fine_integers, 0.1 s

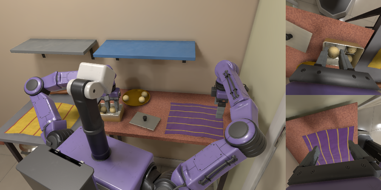R 537 -314 909, 0 0 -100, -97 -24 0, 94. L 366 187 874, 0 0 -100, -33 94 0, 36. Base. Camera -252 -359 1536, 70 40 -59, 46 -89 -6
53708,-31450,90881,24734,-19311,-27,9400,36607,18699,87417,-5211,30967,-19,3633,0,0,0

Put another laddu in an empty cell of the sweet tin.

53730,-31438,90869,24730,-19308,-29,9400,36697,18658,85547,-5217,30992,-48,3381,2,0,-1
